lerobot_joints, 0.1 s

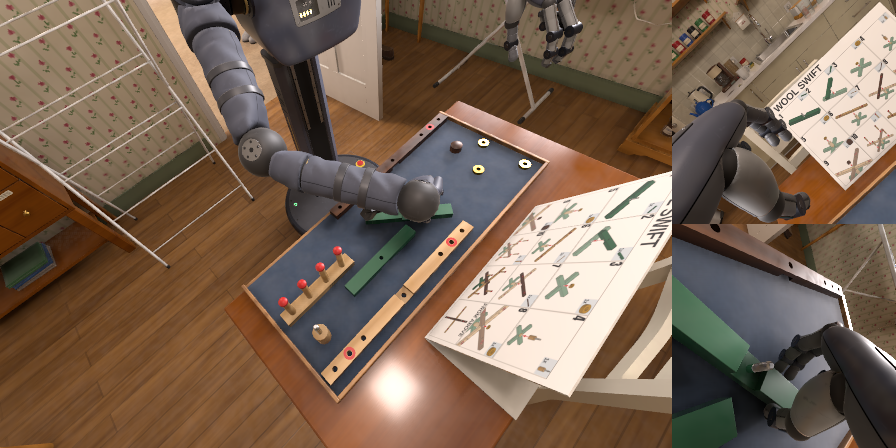R joints 56 14 -62 57 93 -85 -118, 545 -24 27, 18 25 -95, -82 58 0, 33, tips 14 22 124, 24 70 125, 7 70 125, -10 43 56, -22 42 50. L joints 57 44 -41 127 35 -90 49, 550 170 326, 35 -4 -94, -93 11 -35, 59, tips 15 -9 124, 24 -82 125, 6 -85 125, -10 -40 66, -22 -39 60. Torso joints 677. Base. Camera 811 -358 659, -50 19 -85, 55 82 -14
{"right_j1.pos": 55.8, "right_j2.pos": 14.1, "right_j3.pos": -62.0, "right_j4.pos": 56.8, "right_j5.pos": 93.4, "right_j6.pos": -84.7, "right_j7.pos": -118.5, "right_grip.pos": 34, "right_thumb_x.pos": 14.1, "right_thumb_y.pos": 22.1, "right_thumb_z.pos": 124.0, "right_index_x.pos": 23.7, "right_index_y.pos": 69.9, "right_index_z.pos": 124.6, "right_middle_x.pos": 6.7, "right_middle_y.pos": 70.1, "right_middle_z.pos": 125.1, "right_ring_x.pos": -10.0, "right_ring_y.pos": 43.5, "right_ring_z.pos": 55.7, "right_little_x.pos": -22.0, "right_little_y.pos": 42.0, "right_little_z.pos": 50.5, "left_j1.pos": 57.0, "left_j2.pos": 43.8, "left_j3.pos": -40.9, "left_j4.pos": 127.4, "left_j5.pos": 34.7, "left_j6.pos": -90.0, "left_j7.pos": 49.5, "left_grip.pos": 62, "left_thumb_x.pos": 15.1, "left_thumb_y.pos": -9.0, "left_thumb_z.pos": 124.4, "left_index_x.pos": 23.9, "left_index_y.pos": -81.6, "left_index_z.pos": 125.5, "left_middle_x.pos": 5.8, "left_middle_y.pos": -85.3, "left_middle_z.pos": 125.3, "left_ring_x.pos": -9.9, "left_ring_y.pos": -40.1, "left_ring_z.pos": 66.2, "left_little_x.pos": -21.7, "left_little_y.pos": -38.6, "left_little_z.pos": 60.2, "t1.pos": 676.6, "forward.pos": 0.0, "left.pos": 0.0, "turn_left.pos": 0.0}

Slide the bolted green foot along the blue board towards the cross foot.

{"right_j1.pos": 56.4, "right_j2.pos": 15.3, "right_j3.pos": -61.1, "right_j4.pos": 59.8, "right_j5.pos": 93.7, "right_j6.pos": -85.3, "right_j7.pos": -115.2, "right_grip.pos": 48, "right_thumb_x.pos": 14.6, "right_thumb_y.pos": 16.3, "right_thumb_z.pos": 124.4, "right_index_x.pos": 23.6, "right_index_y.pos": 76.6, "right_index_z.pos": 125.5, "right_middle_x.pos": 6.7, "right_middle_y.pos": 76.6, "right_middle_z.pos": 125.4, "right_ring_x.pos": -10.0, "right_ring_y.pos": 40.9, "right_ring_z.pos": 59.8, "right_little_x.pos": -21.5, "right_little_y.pos": 40.4, "right_little_z.pos": 55.0, "left_j1.pos": 57.0, "left_j2.pos": 43.8, "left_j3.pos": -40.9, "left_j4.pos": 127.4, "left_j5.pos": 34.6, "left_j6.pos": -90.0, "left_j7.pos": 49.5, "left_grip.pos": 49, "left_thumb_x.pos": 15.1, "left_thumb_y.pos": -15.7, "left_thumb_z.pos": 124.4, "left_index_x.pos": 23.9, "left_index_y.pos": -78.0, "left_index_z.pos": 125.4, "left_middle_x.pos": 5.8, "left_middle_y.pos": -78.5, "left_middle_z.pos": 125.3, "left_ring_x.pos": -9.8, "left_ring_y.pos": -39.9, "left_ring_z.pos": 66.9, "left_little_x.pos": -21.5, "left_little_y.pos": -38.6, "left_little_z.pos": 60.0, "t1.pos": 676.7, "forward.pos": 0.0, "left.pos": 0.0, "turn_left.pos": 0.0}
